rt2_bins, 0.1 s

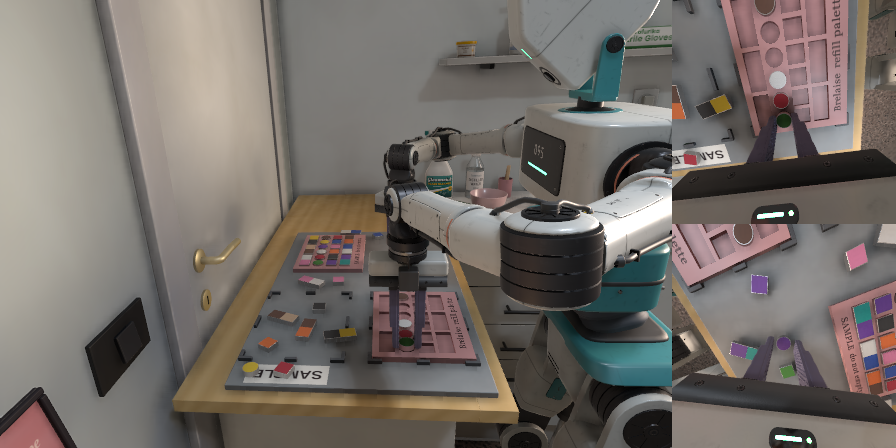R 391 -194 42, 0 0 -100, 86 -50 0, 38. L 400 164 42, 0 0 -100, -100 1 0, 28. Base. Camera 446 829 509, 10 -93 -34, -99 -9 -5

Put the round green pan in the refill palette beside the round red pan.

0 128 128 125 128 128 128 180 128 128 126 128 128 128 210 128 128 128
